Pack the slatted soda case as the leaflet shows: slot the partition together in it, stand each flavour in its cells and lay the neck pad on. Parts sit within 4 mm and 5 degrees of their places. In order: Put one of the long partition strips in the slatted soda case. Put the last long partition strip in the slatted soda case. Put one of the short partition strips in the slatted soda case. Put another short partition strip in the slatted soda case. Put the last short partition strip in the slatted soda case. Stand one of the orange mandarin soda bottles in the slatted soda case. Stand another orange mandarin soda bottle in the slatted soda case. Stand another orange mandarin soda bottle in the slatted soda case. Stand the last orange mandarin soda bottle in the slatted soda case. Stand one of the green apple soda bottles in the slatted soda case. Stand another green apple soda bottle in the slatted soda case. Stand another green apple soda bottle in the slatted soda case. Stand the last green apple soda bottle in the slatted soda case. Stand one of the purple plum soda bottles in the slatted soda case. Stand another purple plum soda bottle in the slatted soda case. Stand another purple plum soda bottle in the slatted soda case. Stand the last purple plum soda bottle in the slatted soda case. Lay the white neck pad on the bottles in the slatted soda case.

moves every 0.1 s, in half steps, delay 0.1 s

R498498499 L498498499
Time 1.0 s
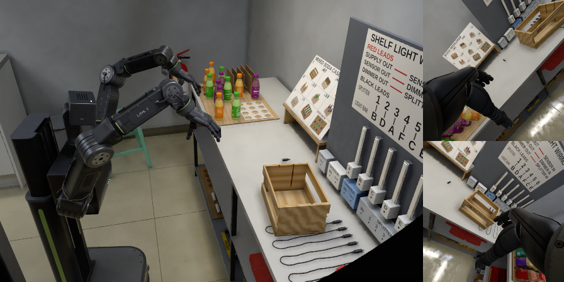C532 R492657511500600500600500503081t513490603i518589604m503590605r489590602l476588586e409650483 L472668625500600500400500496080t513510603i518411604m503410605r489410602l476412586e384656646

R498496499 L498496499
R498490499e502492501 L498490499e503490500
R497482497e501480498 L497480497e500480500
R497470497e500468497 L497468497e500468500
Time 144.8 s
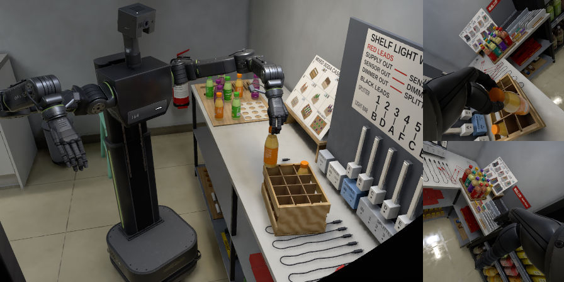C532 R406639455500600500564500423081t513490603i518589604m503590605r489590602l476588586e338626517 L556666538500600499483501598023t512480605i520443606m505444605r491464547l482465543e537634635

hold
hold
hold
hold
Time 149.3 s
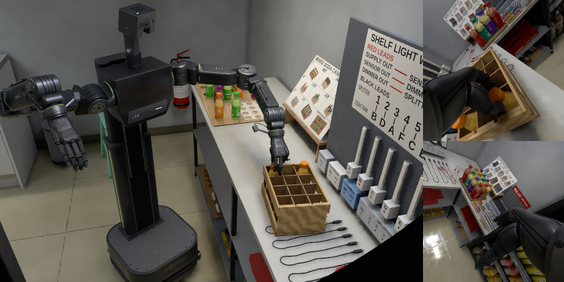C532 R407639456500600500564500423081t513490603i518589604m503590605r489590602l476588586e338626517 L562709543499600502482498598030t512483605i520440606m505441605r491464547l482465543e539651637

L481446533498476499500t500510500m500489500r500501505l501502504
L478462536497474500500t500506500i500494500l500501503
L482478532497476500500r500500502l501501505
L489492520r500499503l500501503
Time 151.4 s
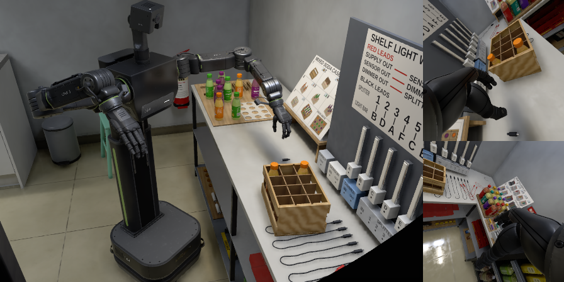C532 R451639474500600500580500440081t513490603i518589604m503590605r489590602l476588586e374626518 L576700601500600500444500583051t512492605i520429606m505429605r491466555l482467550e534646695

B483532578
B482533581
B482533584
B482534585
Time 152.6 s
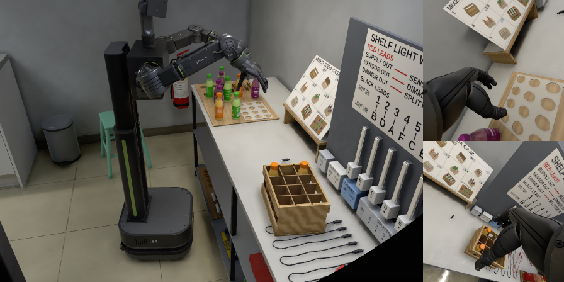C532 R541639580500600500600500506081t513490603i518589604m503590605r489590602l476588586e454626563 L556700757500600500404500528051t512492605i520429606m505429605r491466555l482467550e464646801

B489521551
B491518544
B493514535
B495510526
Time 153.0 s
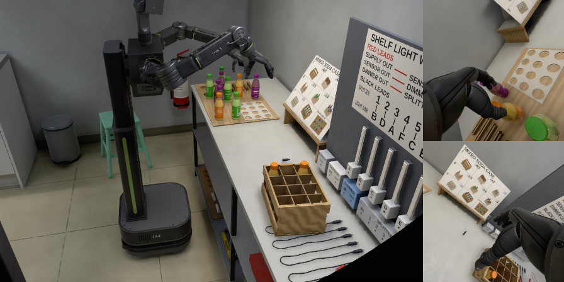C532 R549638608500600500598500520081t513490603i518589604m503590605r489590602l476588586e464626577 L538700785500600500401500514051t512492605i520429606m505429605r491466555l482467550e443646815

B497507516
B499503507
hold
hold
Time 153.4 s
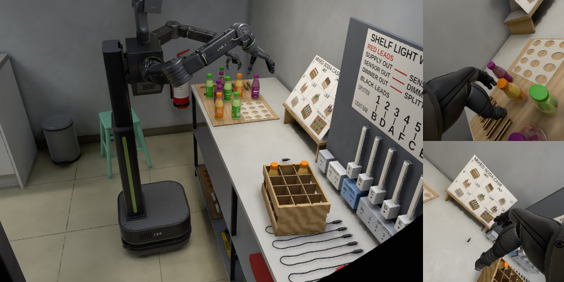C532 R551639616500600500597500524081t513490603i518589604m503590605r489590602l476588586e467626581 L533700793500600500400500510051t512492605i520429606m505429605r491466555l482467550e438646817

hold
hold
hold
hold
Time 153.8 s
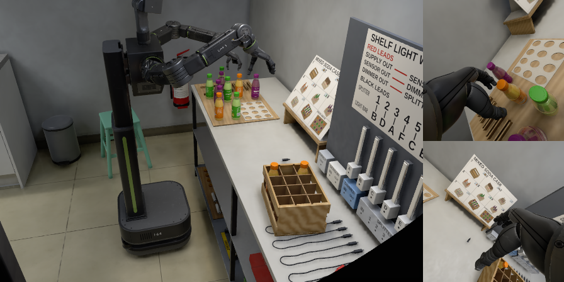C532 R551639615500600500597500524081t513490603i518589604m503590605r489590602l476588586e466626580 L533700792500600500400500510051t512492605i520429606m505429605r491466555l482467550e438646817

hold
hold
L522504489t500496500i500504500m500504500
L543512481i500501500m500502500
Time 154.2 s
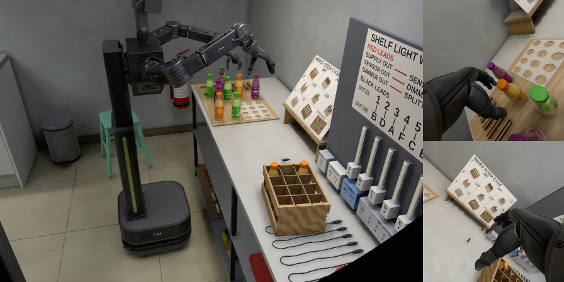C532 R551639615500600500597500524081t513490603i518589604m503590605r489590602l476588586e466626580 L534700792500600500400500510050t512492605i520430606m505430605r491466555l482467550e439646817

L554526477t500498500i500501500
L548538479t500498500i500501500m500501500
L530546485t501493499i500504499m500504499r500500499l500500499
L513546493t500499500i500501500m500501500r500500501l501500500
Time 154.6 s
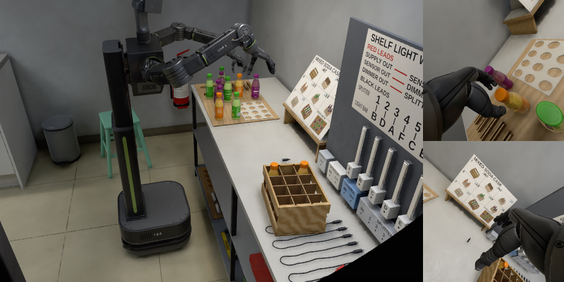C532 R551639615500600500597500524081t513490603i518589604m503590605r489590602l476588586e466626580 L542706788500600500400500510043t513488604i520432605m505432605r491466555l482467550e448649812

L501532498t500493500i500503500m500504500r500500499l500500499
Lt500503500i500499500m500499500r500500501l501500500
hold
L497500500t500504500
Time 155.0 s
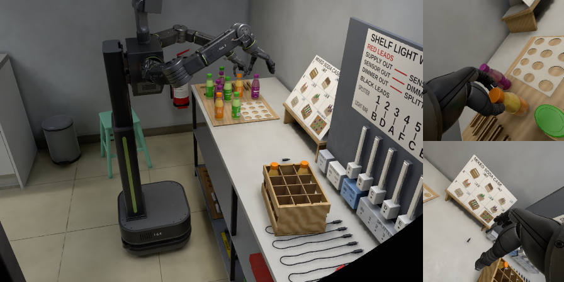C532 R551639615500600500597500524081t513490603i518589604m503590605r489590602l476588586e466626580 L543710788500600500400500510040t513487604i520433605m505434605r491466555l482467550e449651812

hold
Lt500497500i500503500m500502500
Lt500495500i500505500m500504500
Lt500495500
Lt500496500i500505500m500504500
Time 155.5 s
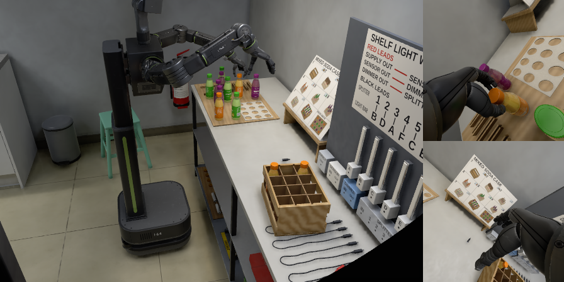C532 R551639615500600500597500524081t513490603i518589604m503590605r489590602l476588586e466626580 L543710788500600500400500510037t513485604i520436605m505435605r491466556l483467550e449651812

Lt500496500i500505500m500504500
Lt500496500m500504500
Lt500496500i500505500m500504500
Lt500496500i500505500m501504500
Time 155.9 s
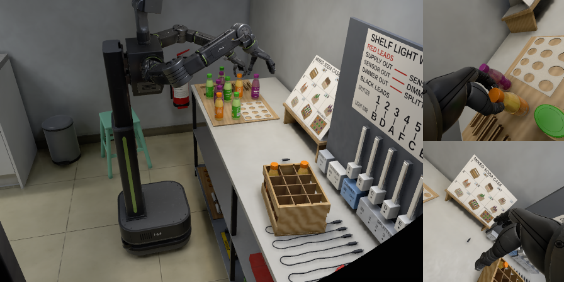C532 R551639615500600500597500524081t513490603i518589604m503590605r489590602l476588586e466626580 L543710788500600500400500510028t513481605i520441605m505440605r491466556l483467550e449651812

Lt500501500m501504501
Li500499500m500504501
Lt500494499i500502500m500501500
Lt501487497i499504499m500502498r500500498l500500498
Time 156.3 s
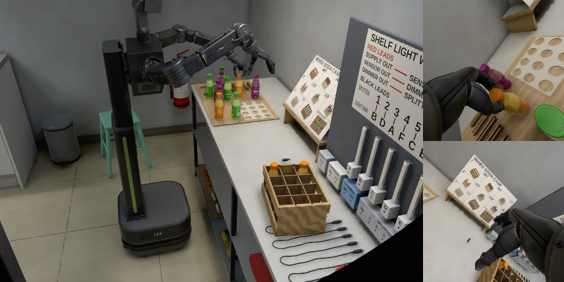C532 R551639615500600500597500524081t513490603i518589604m503590605r489590602l476588586e466626580 L543710788500600500400500510026t513482605i520443606m505443606r491466556l483467550e449651812

Li499505499m500502498
Lr500500497
Li499507498m499505498l501500498
Lr500500498
Lr500500498l501500498
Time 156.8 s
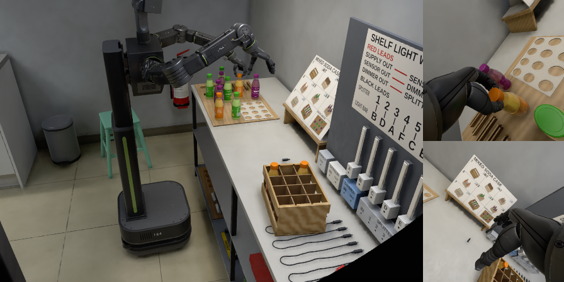C532 R551639615500600500597500524081t513490603i518589604m503590605r489590602l476588586e466626580 L543710788500600500400500510024t513480604i520444605m505443605r492466552l483467547e449651812

hold
L497496500t501488498r500500498l500500498
L497478500r500500498
L497452497r500500498l500500498
L499416492500502500500t501487497m500505499r500499498l500499499e501464498
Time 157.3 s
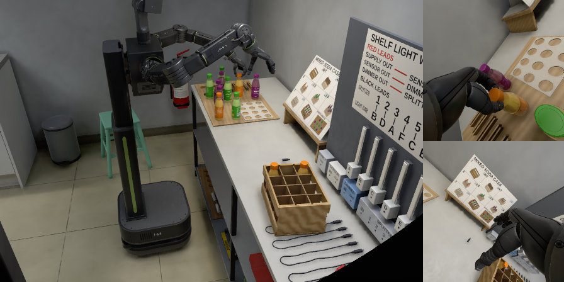C532 R551639615500600500597500524081t513490603i518589604m503590605r489590602l476588586e466626580 L543708788500600500400500510024t513480605i520444605m505443605r492467550l482467545e449650812

L500388484500506500500t501485496i499508498m500506498l500499499e500454497
L501372473500510500500e503448493
L502370463500514500500t501486496r500499499l500499499e510450488
L503376446500518500500e518454481
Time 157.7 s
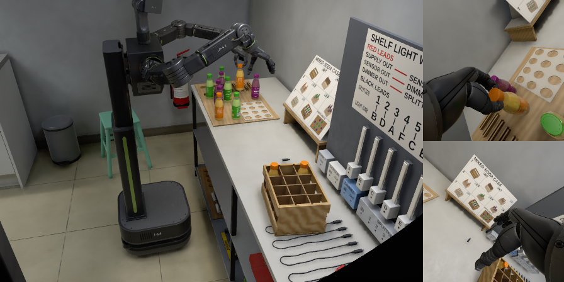C532 R551639615500600500597500524081t513490603i518589604m503590605r489590602l476588586e466626580 L543688784500600500401500514023t513479605i520444605m505443605r492466548l482466544e449642811

L505386433500524500500e527456473
L508402414500530500500
L509418399500534500500
L509438389500538500500r499499499l500499500
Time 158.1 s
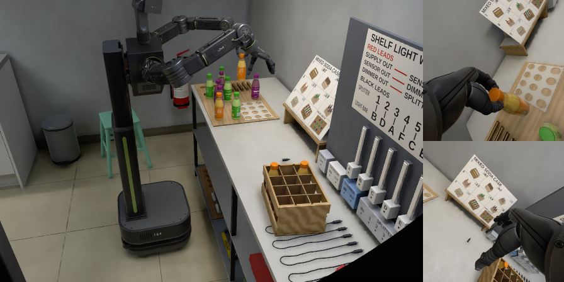C532 R551639615500600500597500524081t513490603i518589604m503590605r489590602l476588586e466626580 L545671771500600500405500530023t513479604i520444605m505443605r492465548l482466543e454635806

L509456389500538500500
L507474405500534500500
L505486430500524500500e533494465
L501492460498514499500e519494479
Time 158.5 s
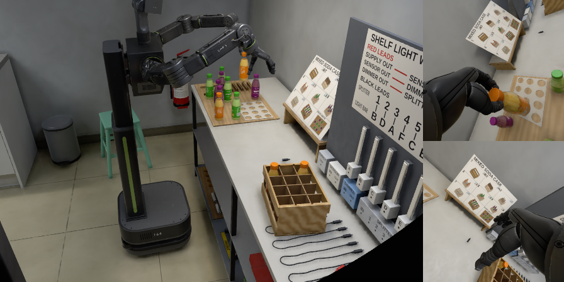C532 R551639615500600500597500524081t513490603i518589604m503590605r489590602l476588586e466626580 L547665754500600501413499549023t513479604i520444605m505443605r491464547l482465543e461633799

L498496483
L497496497498502499500
hold
hold
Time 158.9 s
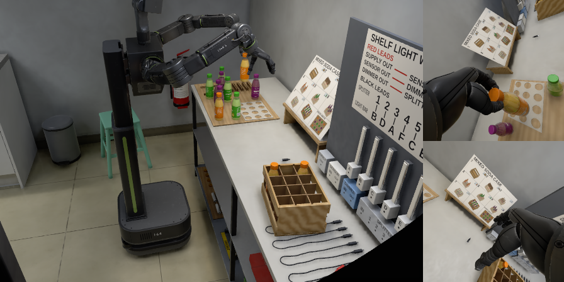C532 R551639615500600500597500524081t513490603i518589604m503590605r489590602l476588586e466626580 L547665752500600500414500551023t513479604i520444605m505443605r491464547l482465543e462632798

L496498502
B501496497
B503490491
B506482483
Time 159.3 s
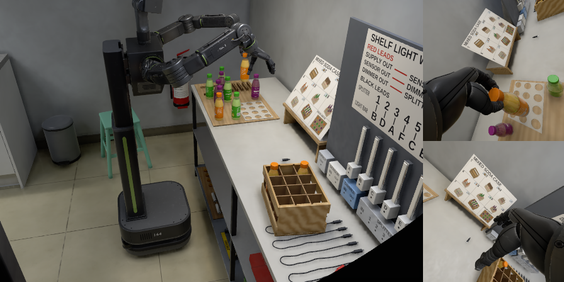C532 R551638613500600500597500523081t513490603i518589604m503590605r489590602l476588586e466626578 L548665750500600500415500552023t513479604i520444605m505443605r491464547l482465543e464633796

B508475476
B510468470
B511462464
B513455458
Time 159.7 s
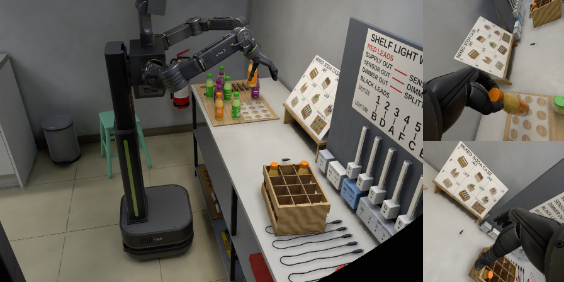C532 R551639589500600500599500514081t513490603i518589604m503590605r489590602l476588586e463626562 L560665725500600500419500559023t513479604i520444605m505443605r491464547l482465543e479633779

B514449453
B515445448
B516441444
B517437441
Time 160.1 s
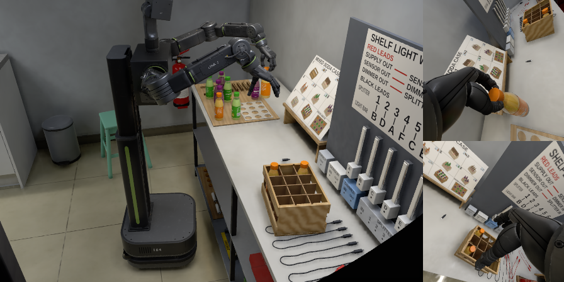C532 R545639547500600500600500500081t513490603i518589604m503590605r489590602l476588586e454626534 L574665681500600500429500570023t513479604i520444605m505443605r491464547l482465543e502633746

B517434439
B518432437
B518432436
B518432436
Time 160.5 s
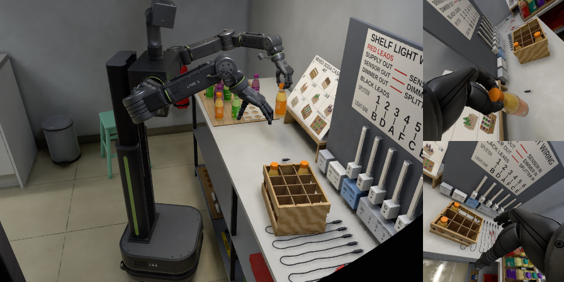C532 R529639498500600500598500482081t513490603i518589604m503590605r489590602l476588586e438626501 L582665624500600500443500582023t513479604i520444605m505443605r491464547l482465543e523632702

L496496502 B518432437
B518434438
B517437441
B516440444
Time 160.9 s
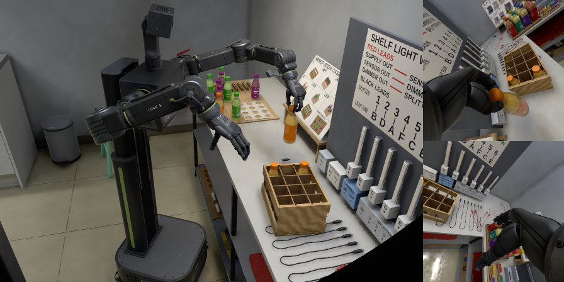C532 R505639452500600501593500464081t513490603i518589604m503590605r489590602l476588586e416626472 L580665567500600500459500591023t513479604i520444605m505443605r491464547l482465543e536632654

B515444448
Lt500486497 B514449452
B513455457
B511461463
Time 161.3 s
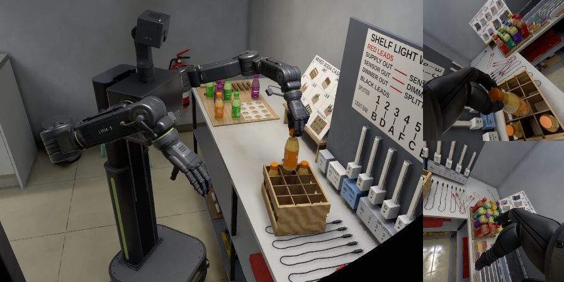C532 R481639420500600500587500451081t513490603i518589604m503590605r489590602l476588586e395626453 L571665523500600500472500596023t512479605i520444605m505443605r491464547l482465543e540632616

B509467469
B508474476
B506481483
B504489490
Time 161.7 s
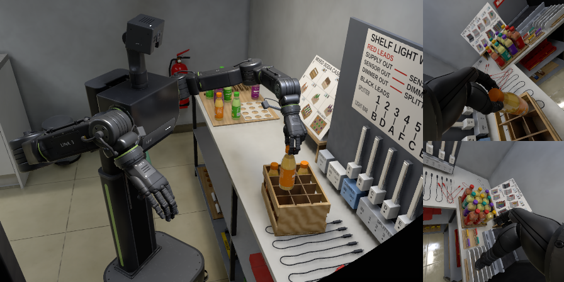C532 R466639405500600500583500445081t513490603i518589604m503590605r489590602l476588586e383626444 L563665500500600500479500598023t512479605i520444605m505443605r491464547l482465543e540633596

hold
hold
hold
hold
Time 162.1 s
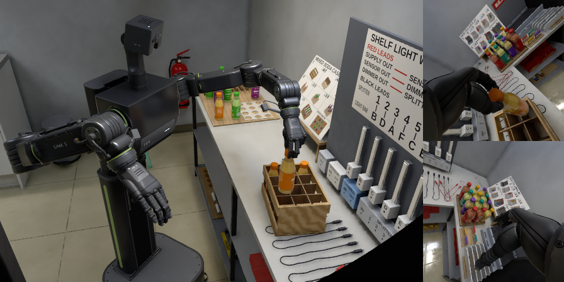C532 R465638405500600500583500444081t513490603i518589604m503590605r489590602l476588586e382626443 L563665500500600500480500598023t512479605i520444605m505443605r491464547l482465543e540633594

hold
hold
hold
hold
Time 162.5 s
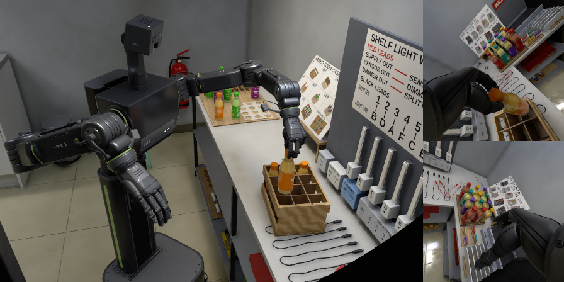C532 R465639404500600500583500444081t513490603i518589604m503590605r489590602l476588586e382626443 L563665499500600500480500598023t512479605i520444605m505443605r491464547l482465543e540633593

hold
hold
hold
L499502502t502486496
L500508503
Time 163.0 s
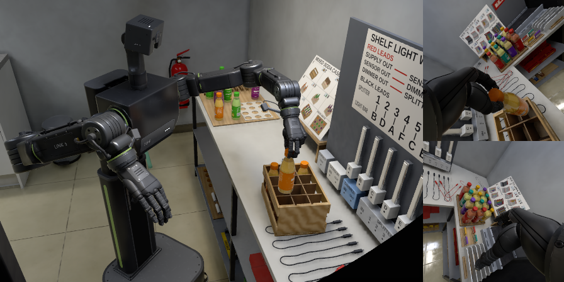C532 R465639404500600500583500444081t513490603i518589604m503590605r489590602l476588586e382626443 L563665499500600500480500598023t512479605i520444605m505443605r491464547l482465543e540633593

L503518503502500501500
L505524504
L506528502
L504530501
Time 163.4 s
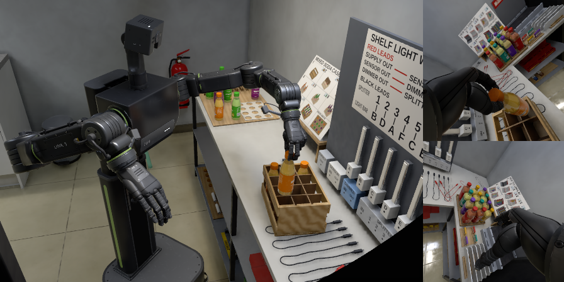C532 R465639404500600500583500444081t513490603i518589604m503590605r489590602l476588586e382626443 L564669499500600501480499598023t512479604i520444605m505443605r491464547l482465543e540635593

L504532501502500501500
L502536501
L502540501
L500544503
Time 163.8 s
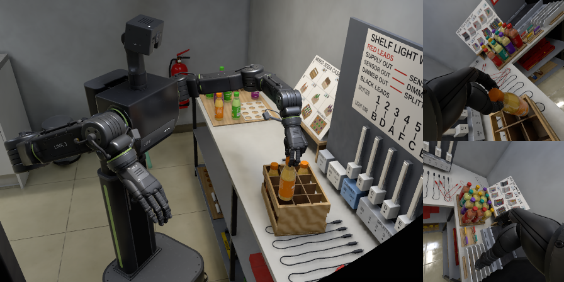C532 R465639404500600500583500444081t513490603i518589604m503590605r489590602l476588586e382626443 L565675498499600502480498598023t512479604i520444605m505443605r491464547l482465543e541638592

L500540503
L500530503
L499518504
hold
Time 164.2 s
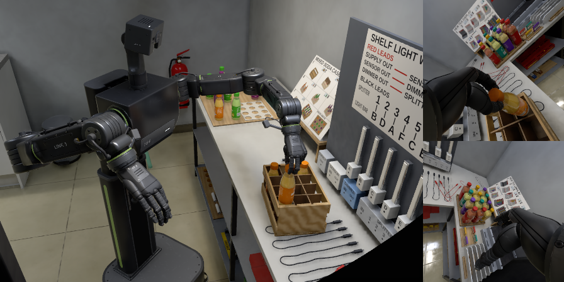C532 R465639404500600500583500444081t513490603i518589604m503590605r489590602l476588586e382626443 L565682498499600502480498598023t512479604i520444605m505443605r491464547l482465543e541641593

hold
hold
hold
L500524503e501504493
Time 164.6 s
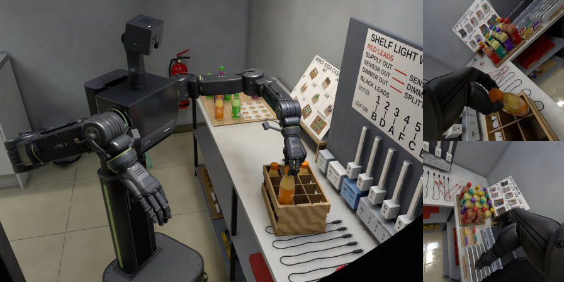C532 R465639404500600500583500444081t513490603i518589604m503590605r489590602l476588586e382626443 L565682498499600502480498598023t512479604i520444605m505443605r491464547l482465543e541641593

L500554503
L500584503
L499598504
L499600504
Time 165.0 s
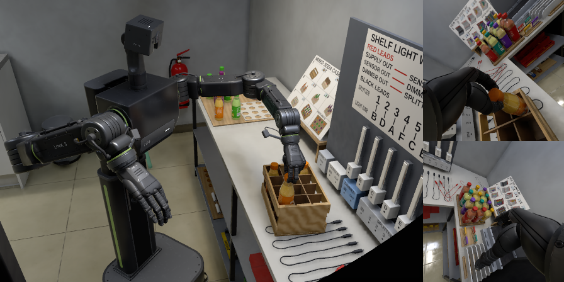C532 R465639404500600500583500444081t513490603i518589604m503590605r489590602l476588586e382626443 L565694498499600502480498598023t512479604i520444605m505443605r491464547l482465543e542646592

L499596504
L497578503
L497558503e499522489
L497532503e499510492
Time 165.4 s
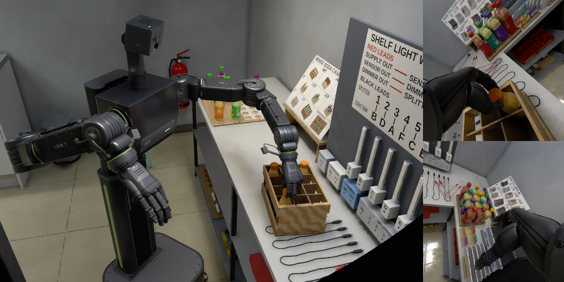C532 R465639404500600500583500444081t513490603i518589604m503590605r489590602l476588586e382626443 L565709498499600502480498598023t512479604i520444605m505443605r491464547l482465543e542653592

Le499504494
hold
hold
hold
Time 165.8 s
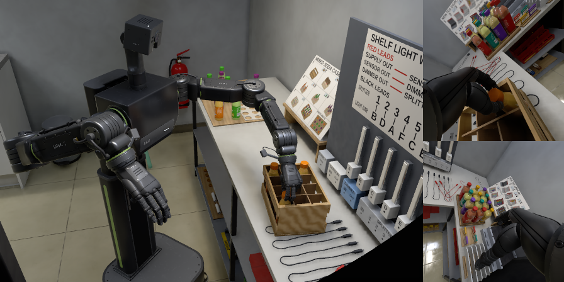C532 R465639404500600500583500444081t513490603i518589604m503590605r489590602l476588586e382626443 L565710499499600501480499598023t512480604i520444605m505443604r491464547l482465543e542653591

Lt502489498i500505499m500505499
Lt501496500i500502500m500502500
L499502502t500501500i500499500m500499500
L499496502i500498500m500498500
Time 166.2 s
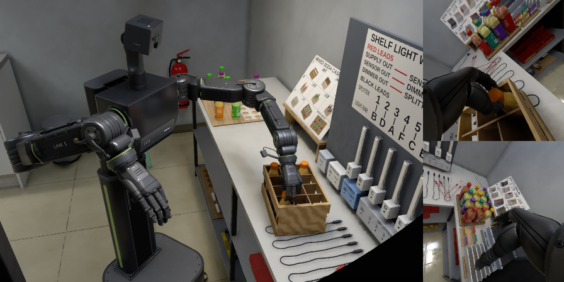C532 R465639404500600500583500444081t513490603i518589604m503590605r489590602l476588586e382626443 L565710498499600501480498598025t513481605i520444605m505443605r491464547l482465543e542653591

L499474502t500501500i500497500m500497500
L499446507t500502500i500497500m500497500
L503426528500502500500t500505500i500493500m500494500r500501501l500501501
L505424555t500512499i500488500m500489500r501502503l500500502
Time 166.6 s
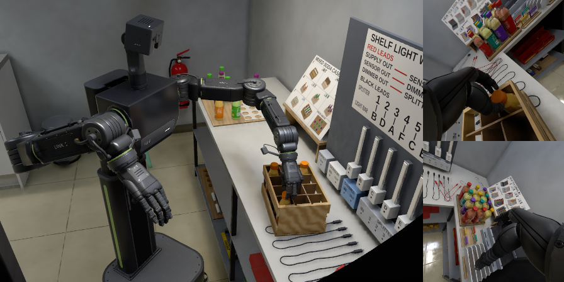C532 R465639404500600500583500444081t513490603i518589604m503590605r489590602l476588586e382626443 L565704499499600502480498598031t512484605i520440605m505439605r491465547l481465543e542650593

L511446586500504500500t500509500r500501505l500501503
L516472608500506500500l501502505e497492593
L519490620500508500500t500501500r500500502e492498599
L518498625500508500500r500500502l500500502e484504606
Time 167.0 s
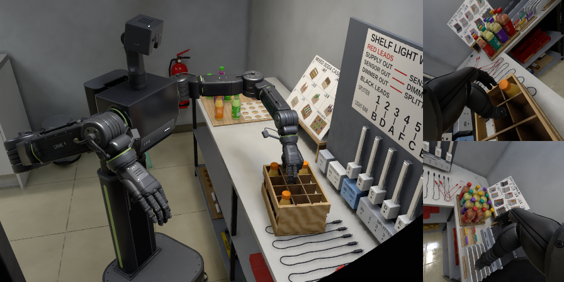C532 R465639404500600500583500444081t513490603i518589604m503590605r489590602l476588586e382626443 L568697515500600501483499599050t512493605i520430605m505430605r491466552l482467548e542648608

L518500625500508500500l500500501e479508603
L516502621500508500500r500500502l500500502e475510595
L512510600l500500501e478510572
L510520574499504502500r500500502l501500501e483512550
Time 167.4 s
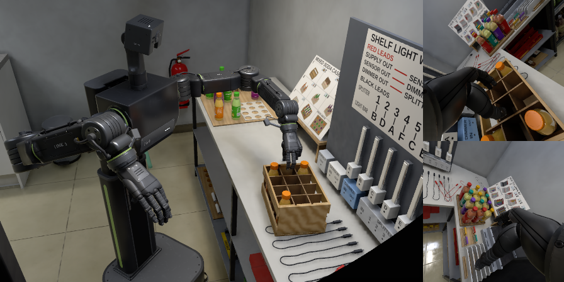C532 R465639404500600500583500444081t513490603i518589604m503590605r489590602l476588586e382626443 L571697535501600500487500599050t512492604i520430605m505430605r491466554l482467550e538649625

L505520542
L502512520
hold
hold
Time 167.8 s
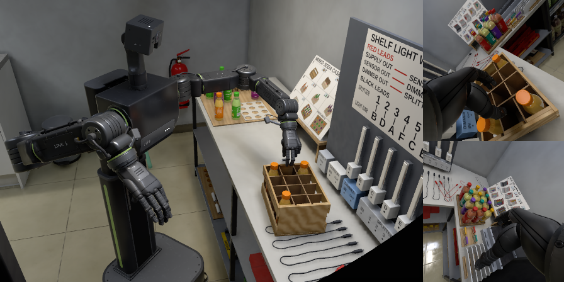C532 R465639404500600500583500444081t513490603i518589604m503590605r489590602l476588586e382626443 L572700540500600500488500599050t512492604i520430605m505430605r491466555l482467550e536650629

hold
hold
B498503506
B493508516
B488514528
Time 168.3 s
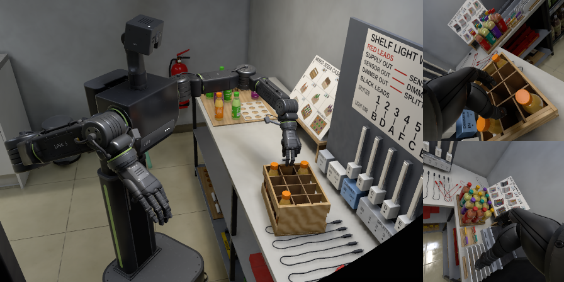C532 R467639405500600501584500445081t513490603i518589604m503590605r489590602l476588586e385626444 L572700542500600500487500599050t512492604i520430605m505430605r491466555l482467550e535650633

B483519539
B479524550
B474528559
B471531566
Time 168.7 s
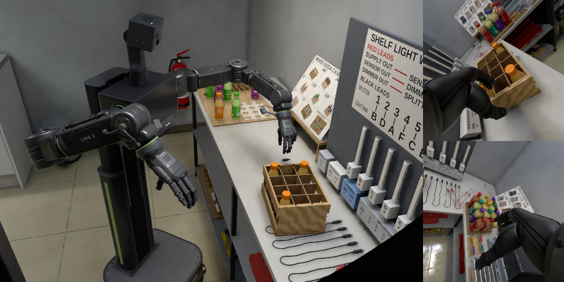C532 R484639423500600500590500456081t513490603i518589604m503590605r489590602l476588586e399626453 L572700572500600500475500597050t512492604i520430605m505430605r491466555l482467550e522650661

B468534573
B466536578
B464537580
B463538581
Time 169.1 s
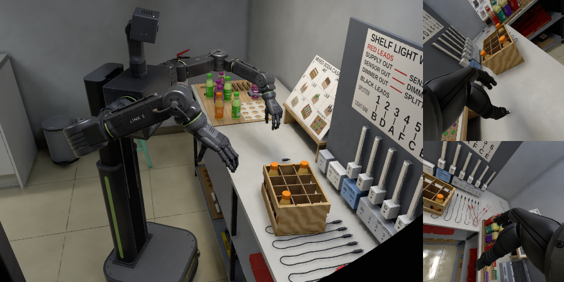C532 R509639459500600500597500476081t513490603i518589604m503590605r489590602l476588586e420626470 L563700624500600500455500589050t512492604i520430605m505430605r491466555l482467550e494650700

B464538581
B465536578
B467534574
B470531568
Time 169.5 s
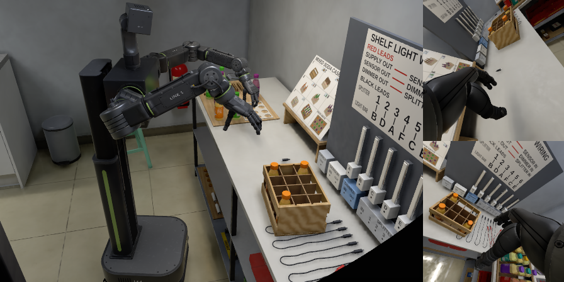C532 R526638504500600500600500499081t513490603i518589604m503590605r489590602l476588586e437626493 L540700676500600500435500576050t512492604i520430605m505430605r491466555l482467550e457650734

B474528560
B478524550
B483520540
B488514530
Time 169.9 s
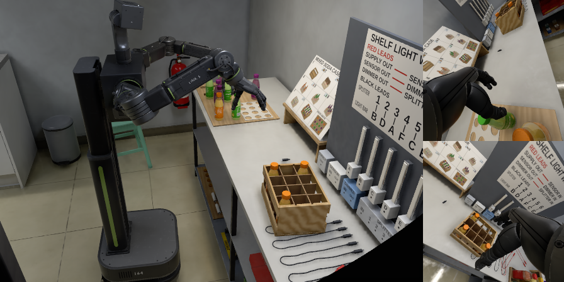C532 R531638537500600500599500516081t513490603i518589604m503590605r489590602l476588586e445626510 L517700709500600500424500565050t512492604i520430605m505430605r491466555l482467550e429650751

B493508518
L501498496
hold
hold
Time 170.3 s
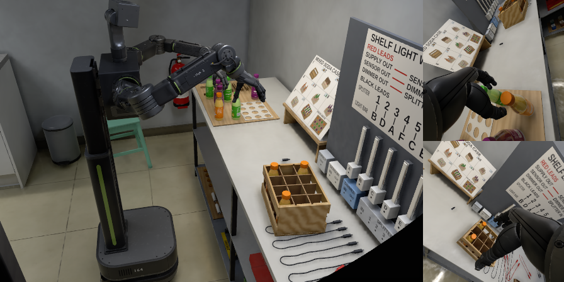C532 R532639546500600500598500520081t513490603i518589604m503590605r489590602l476588586e447626514 L510700717500600500421500561050t512492604i520430605m505430605r491466555l482467550e423650754

hold
hold
hold
hold
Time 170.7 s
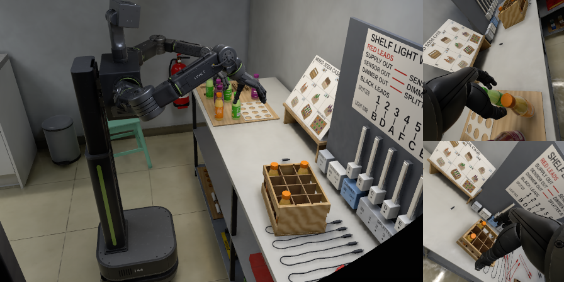C532 R532639545500600500598500520081t513490603i518589604m503590605r489590602l476588586e447626513 L511700716500600500421500561050t512492604i520430605m505430605r491466555l482467550e422650754

hold
L494522498t500498500i500501500m501501501
L490542497t500495500i500505500m501504501
L487556497m500505500
